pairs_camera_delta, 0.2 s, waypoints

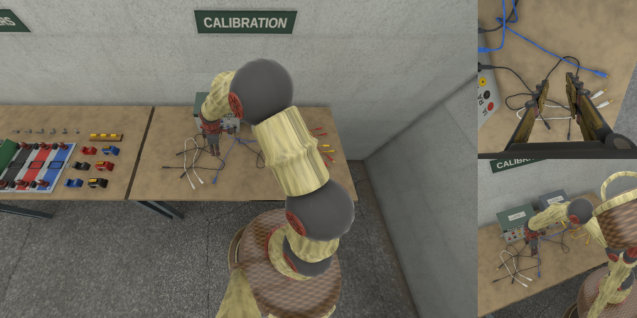R -122 -49 938, -4 46 89, 6 89 -46, 34. Base. Camera 925, 0 -47 -88

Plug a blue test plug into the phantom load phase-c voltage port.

position x=-4 y=+29 z=-11 rotation rx=+0.0 ry=-9.1 rz=-18.4 | base forward=+0 left=+0 turn_left=+0.0
